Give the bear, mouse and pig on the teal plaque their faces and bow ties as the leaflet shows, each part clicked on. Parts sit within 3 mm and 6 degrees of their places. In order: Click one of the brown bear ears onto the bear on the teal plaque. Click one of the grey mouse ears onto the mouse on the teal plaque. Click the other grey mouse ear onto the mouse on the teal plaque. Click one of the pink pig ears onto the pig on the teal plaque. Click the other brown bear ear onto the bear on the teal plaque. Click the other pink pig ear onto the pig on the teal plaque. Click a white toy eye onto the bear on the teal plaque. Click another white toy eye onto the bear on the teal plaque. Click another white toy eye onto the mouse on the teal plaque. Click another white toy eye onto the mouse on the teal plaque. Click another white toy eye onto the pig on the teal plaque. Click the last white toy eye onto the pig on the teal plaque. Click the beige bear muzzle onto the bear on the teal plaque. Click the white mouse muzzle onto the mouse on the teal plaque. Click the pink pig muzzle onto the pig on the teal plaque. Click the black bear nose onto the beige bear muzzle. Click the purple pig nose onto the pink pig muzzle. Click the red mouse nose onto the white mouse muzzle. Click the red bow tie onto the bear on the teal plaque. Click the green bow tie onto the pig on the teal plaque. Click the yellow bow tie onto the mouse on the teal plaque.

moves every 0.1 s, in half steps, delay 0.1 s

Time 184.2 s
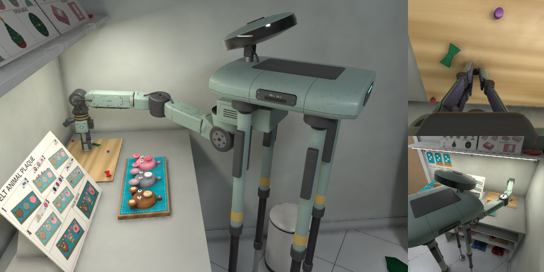C525 R359685597500600500518500402012e450630596

hold
hold
R500488500
R502472499
R507448492
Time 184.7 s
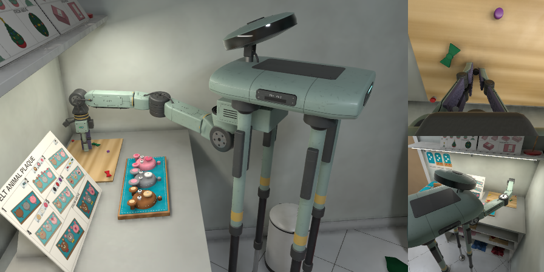C525 R359684597500600500518500402012e450629596

R514430484
R533426463
R552436443
R565456428
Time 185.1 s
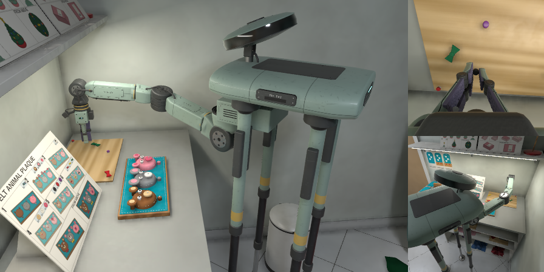C525 R363670593499600500518500402012e453622598

R572474420
R576488415
R578496415
R576498414
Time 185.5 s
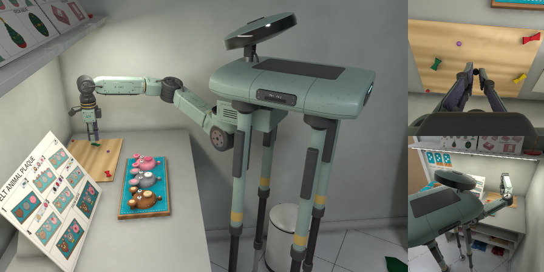C525 R378664576499600501518501402012e463615606

R576502414
R575502416e513494509
R575500416
R574500414
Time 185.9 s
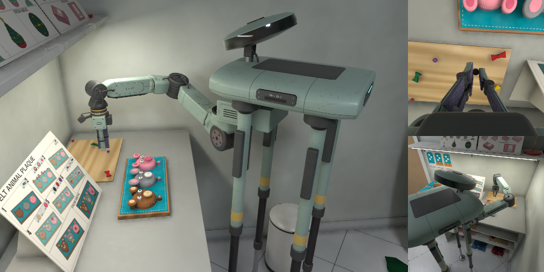C525 R395663558499600501518501402012e468612610

R576500411
R577500413
R574500414e486494485
R574500414e471516483
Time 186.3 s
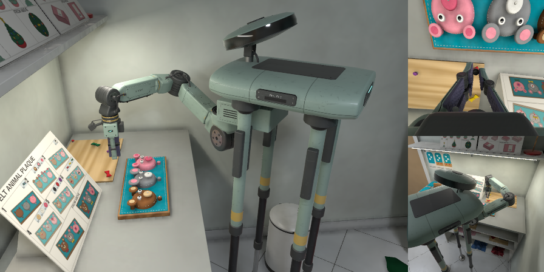C525 R411663540499600501518501402012e469609609

R575502416e469512477
R574502414e469496469
R574500414e467490460
R574502414e455510455
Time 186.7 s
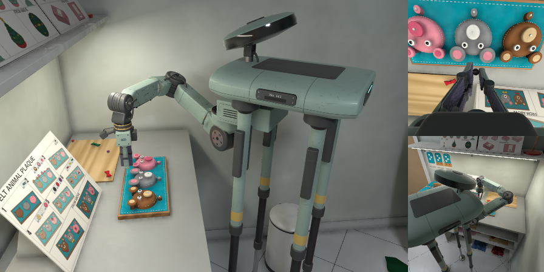C525 R427663521499600501518501402012e463609604

R573504417e453512450
R567506424e460498446
R558506433e461504448
R540510454499500498500e465518461
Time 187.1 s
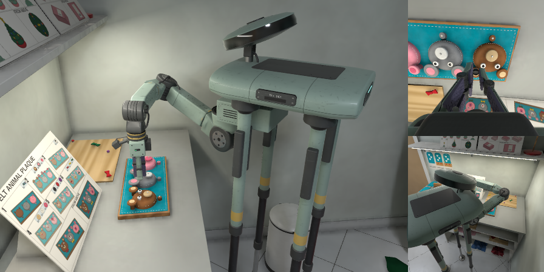C525 R443664504499600500518501402012e455609593

R522512473e475522477
R510508488e487518491
Re496506497
hold
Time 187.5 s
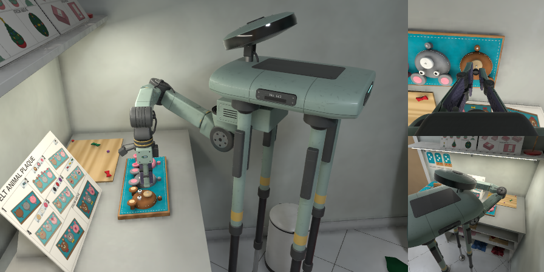C525 R449666497500600500518500402012e449613587

hold
hold
R499512498
R497524499
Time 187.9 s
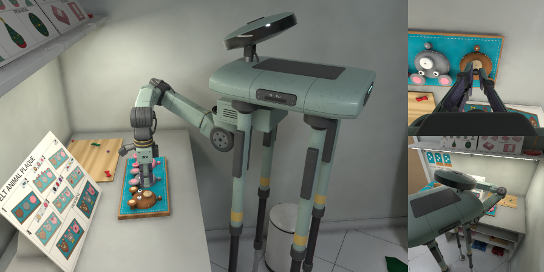C525 R449666497500600500518500402012e449612587

R497524499
R500520500
R502514499
R500512500
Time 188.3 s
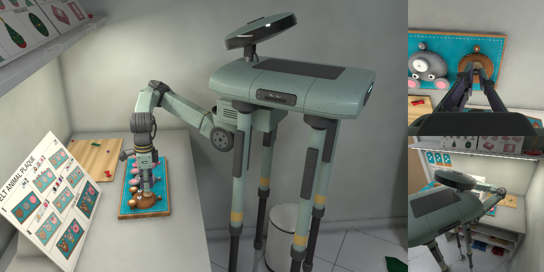C525 R449671497500600500518500402012e448614587

R500514500
R500516500
R500518500
R500524500
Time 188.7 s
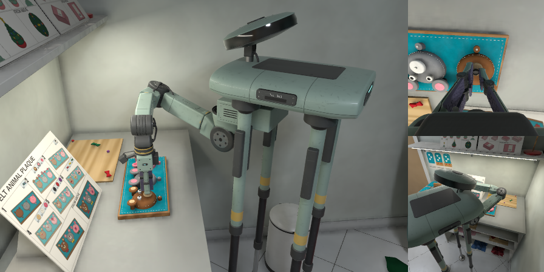C525 R449673497500600500518500402012e448615587

R500524500
hold
R498520501
hold
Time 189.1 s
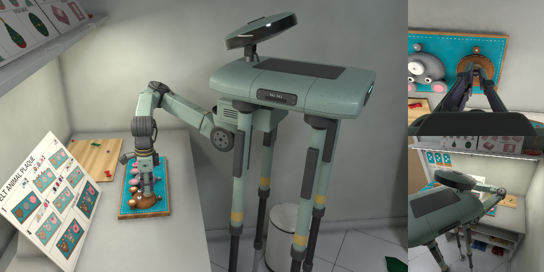C525 R449674496500600500518500402011e448615587

R498516501
R500506500
R500498500
R501496502
hold
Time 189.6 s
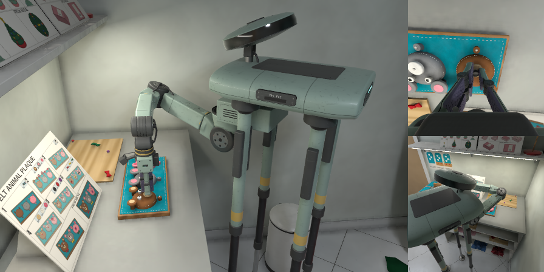C525 R449674497500600500518500402011e448615587

hold
R500496500
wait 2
R500498500500500500510
R500500500
hold
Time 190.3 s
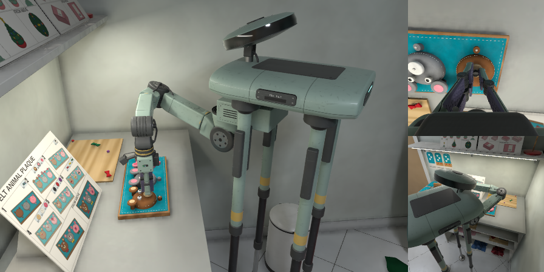C525 R449674497500600500519500402013e448615587

hold
hold
R500498500
R500486500
R497472504500500500503
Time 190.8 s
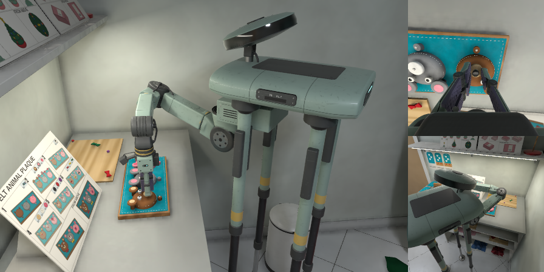C525 R449674497500600500519500402021e448615587

R484462526
R468462552
R452474575e535518563
R442488586
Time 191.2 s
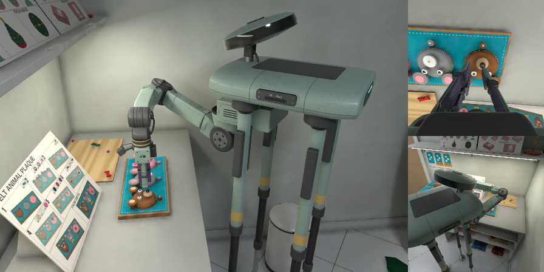C525 R445667502500600500519500402024e452613592

R437498594
R438502595
R440504595
R440504595e551496544
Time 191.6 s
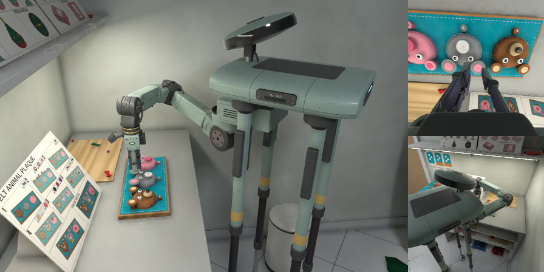C525 R432665522500600499519499402024e461620606

R438506595e550488538
R438506595
R438506591
R435506594
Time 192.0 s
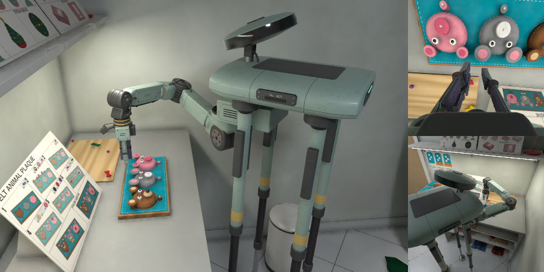C525 R417666545500600500519500402024e473621616

R439504593
R440504595e516496510
R439506593e513482503
R439506593e504490500
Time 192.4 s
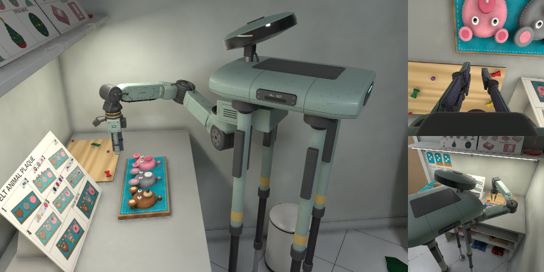C525 R404667566501600499519499402024e476621618

R438510591
R438518591
R447530578
R455536567
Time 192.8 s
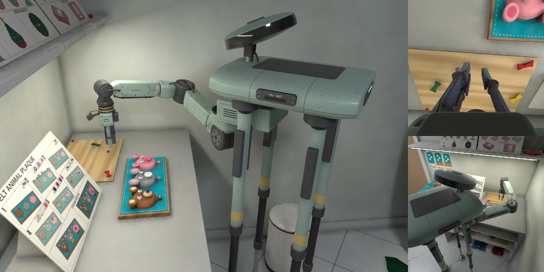C525 R391671586501600500518499402024e474624618

R471536541
R486530518
R495518503
hold
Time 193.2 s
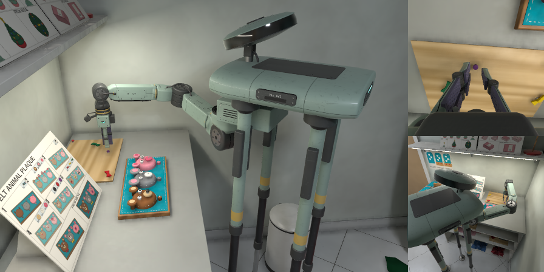C525 R386677594501600500519500402024e472626618

hold
hold
R500510500
R500520500
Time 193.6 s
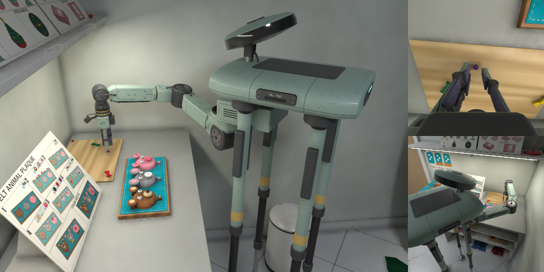C525 R386678593500600500519500402024e472627618

R500526500
R498526501
R498522501
R500514500
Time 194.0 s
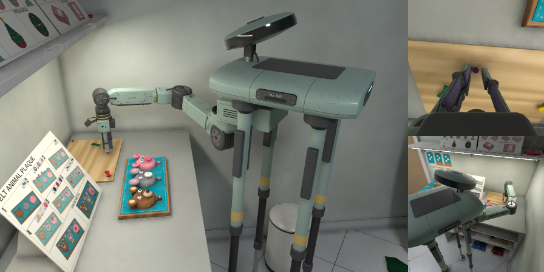C525 R386683593500600500518500402024e472629618

hold
R500502500
R499500498500498500482
hold
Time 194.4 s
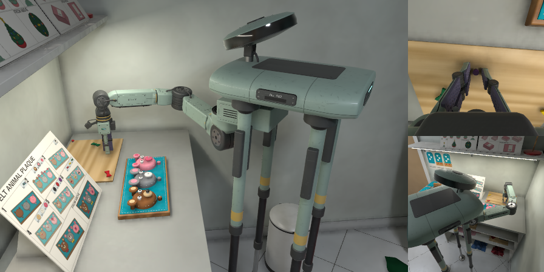C525 R386685593500600500519500402024e472630618

hold
hold
hold
hold
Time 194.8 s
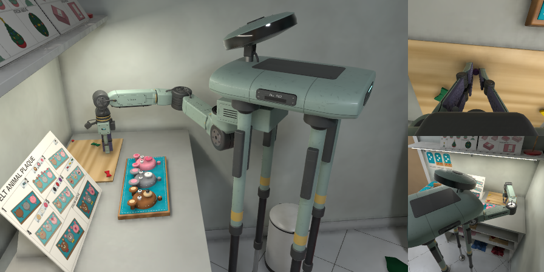C525 R386685593500600500519500402012e472630618

hold
hold
hold
hold
R500488500
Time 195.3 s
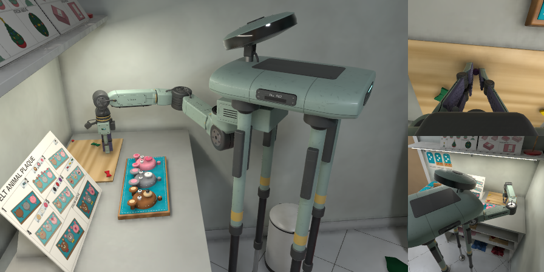C525 R386685593500600500519500402012e472630618

R502470499
R509446496
R522428489
R545426473
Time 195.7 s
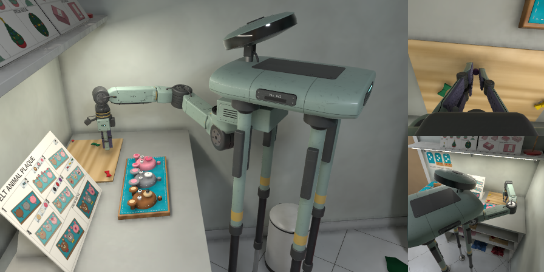C525 R387676593500600500519500402012e474625618

R568436457
R584460449
R595476444
R597490443
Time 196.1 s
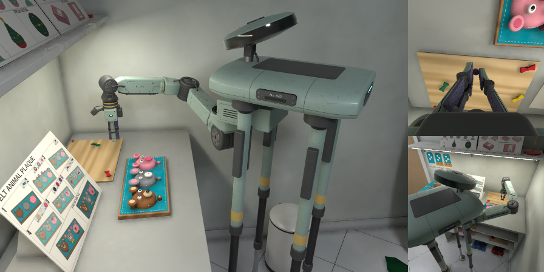C525 R400665585499600501519501402012e481619621

R598496441e548498521
R596502441e542502517
R596504441
R590506447
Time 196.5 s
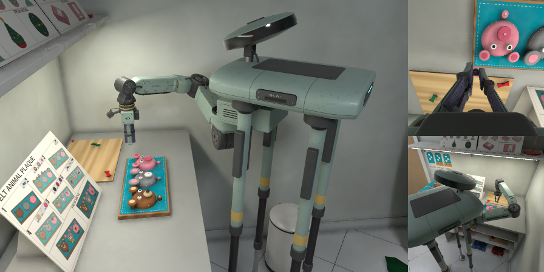C525 R423664571499600501519501402012e495617626

R577508453
R553512467
R532512480
R513508491
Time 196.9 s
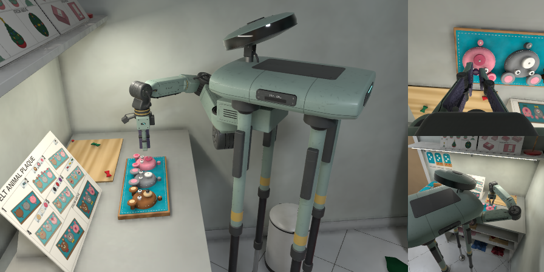C525 R437665563499600501519501402012e499616627

R505504497
hold
R500500500
R500502500
R500512500
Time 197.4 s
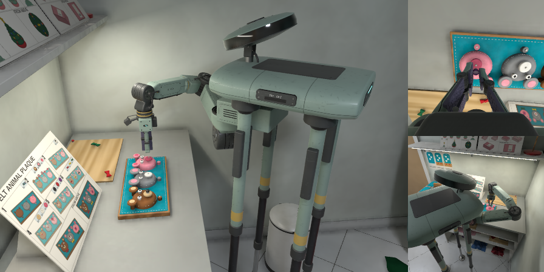C525 R439666561500600500519500402012e499617628

R502524499
R502524499
R502520499
R500514500
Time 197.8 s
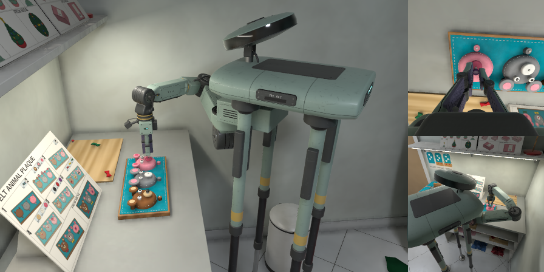C525 R439670561500600500519500402012e499618628

R500512500
R500512500
R500516500
R500518500
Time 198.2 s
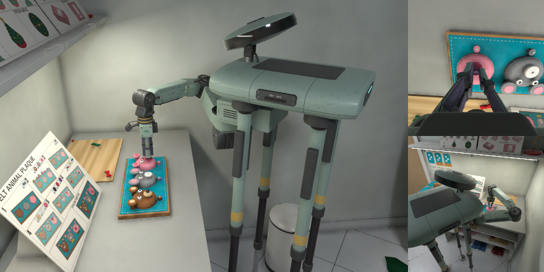C525 R439673561500600500519500402012e499619628

R500524500
R500524500
hold
hold
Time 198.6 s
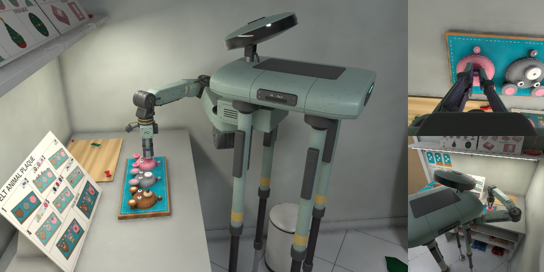C525 R439674561500600500519501402011e499620629

hold
R498508501
R500498500
R500496500
hold
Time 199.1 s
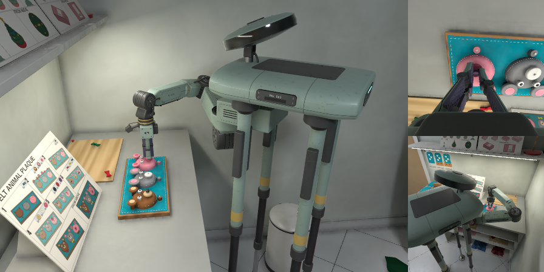C525 R439674561500600500519500402011e500620629

hold
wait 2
R500498500500500500510
R500500500
hold
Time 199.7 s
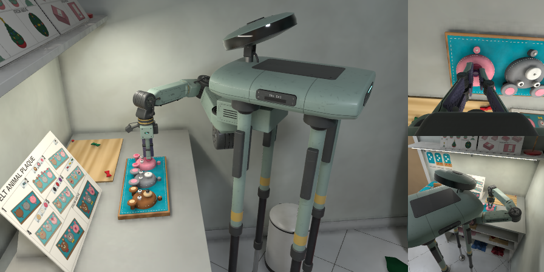C525 R439674561500600500519500402013e500620629

hold
hold
R500498500
R500490500
R498478501500502500503
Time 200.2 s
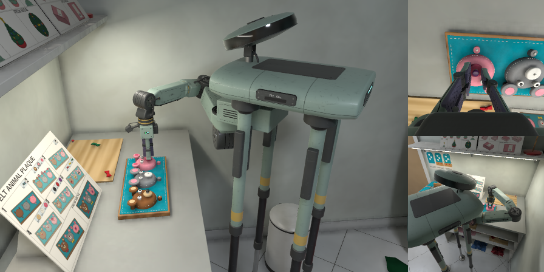C525 R439674561500600500519500402021e500620629

R485466510501506502500
R467460519500508504500
R440470532502512508500
R417482545503518510500e479498495
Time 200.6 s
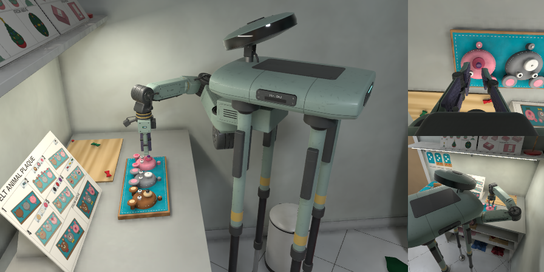C525 R436667563498600500516500401024e500617628

R404492554504520512500
R400500556502520513500
R402502555502522513500
R400502556504522513500
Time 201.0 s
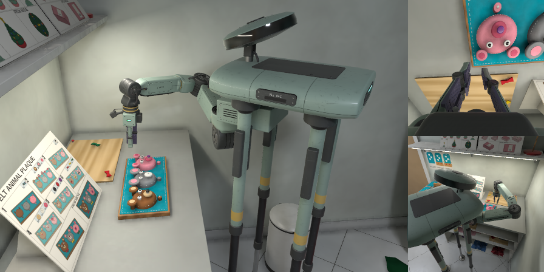C525 R417665574491600502502502400024e494617626

R400504556504520513500
R400504556504520513500
R400504556504520513500
R399504557504522513500
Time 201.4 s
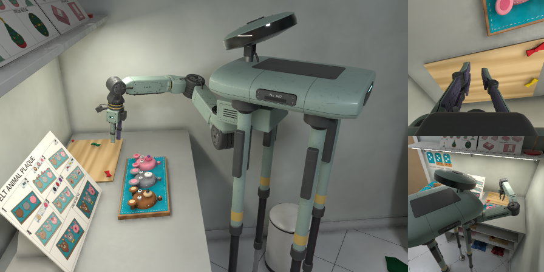C525 R395665586484598506486504401024e485617623

R403506557503522514500
R401504558503520516500
R400504556505520515500
R400506556504522513500
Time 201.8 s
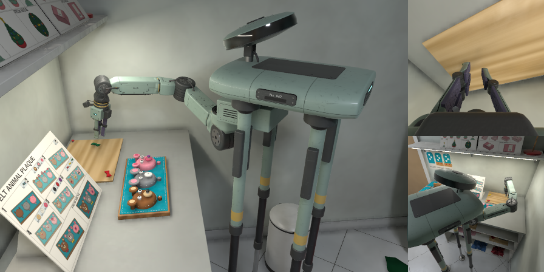C525 R374666599476597511470503405024e474619617

R398506555504522513500
R400508556504520513500
R404512554504520513500
R411520551504518513500
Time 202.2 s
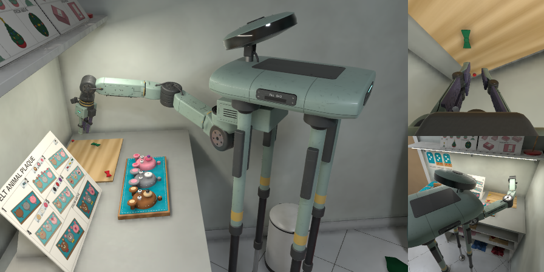C525 R350667612470594517454502411024e455624602

R425528542506516513500
R442534531505514511500
R465532520504510507500
R482526509503506505500
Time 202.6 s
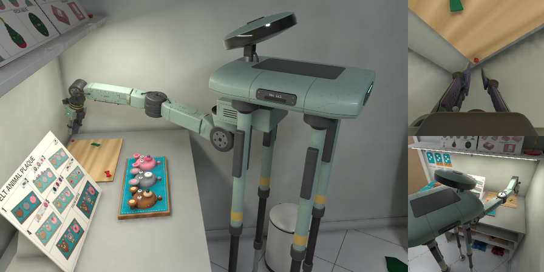C525 R337672620466592522445500416024e445628588

R493514504
hold
hold
hold
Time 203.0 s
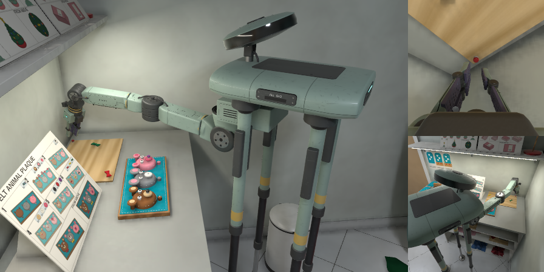C525 R334676621465591524443500418024e443631585

R500512500500502500500
R498522501
R498528501
R497528499
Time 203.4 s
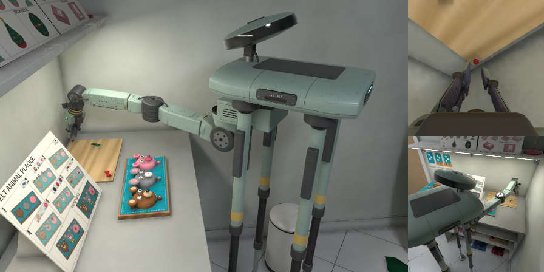C525 R334678621465591524442500419024e443632586

R500522500
R500514500
hold
hold
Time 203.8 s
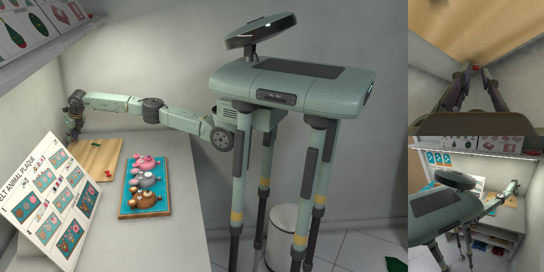C525 R334683621465590525442500418024e444634587

R500500500500500500483
hold
hold
hold
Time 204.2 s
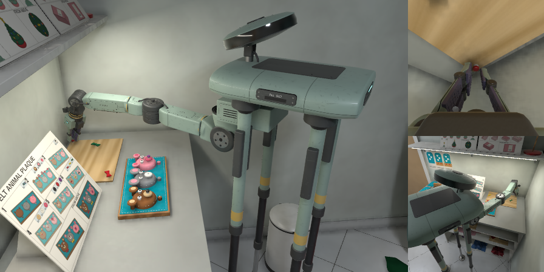C525 R334683621465590525442500418015e444634587

hold
hold
hold
hold
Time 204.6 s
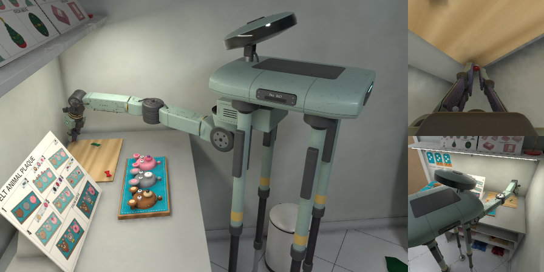C525 R334683621465590525442500418012e444634587

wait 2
R500490500
R502476499
R504454496
R511438490500502500500
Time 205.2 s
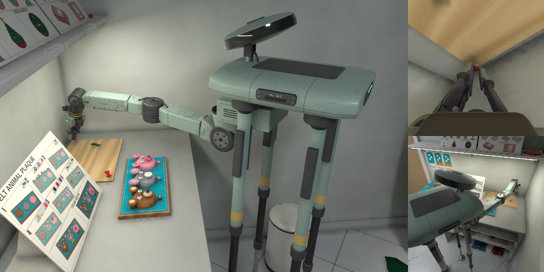C525 R334678621465590525442500418012e444632587

R527438478500504500500
R543446465500506500500
R557456454
R571468440499504498500
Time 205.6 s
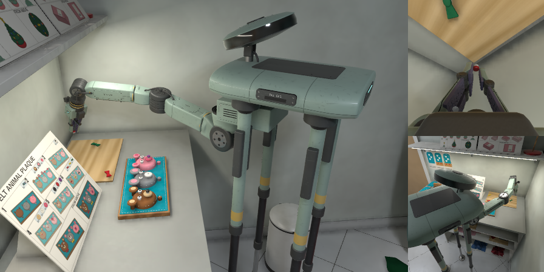C525 R343666613465590526439500420012e454623599

R583482432499506498500e561476559
R588492430496508497500e555480549
R587498428496508497500
R585500429498506496500
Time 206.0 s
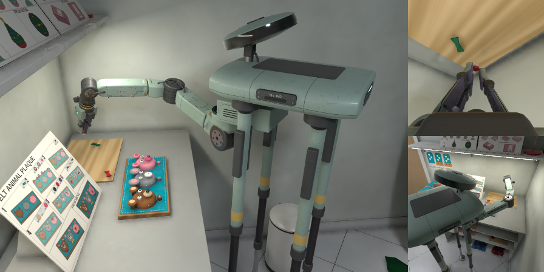C525 R361663598466590528435500424012e467617610

R586502426498506496500
R585502429499506498500
R585502429499506498500
R588500425498508496500
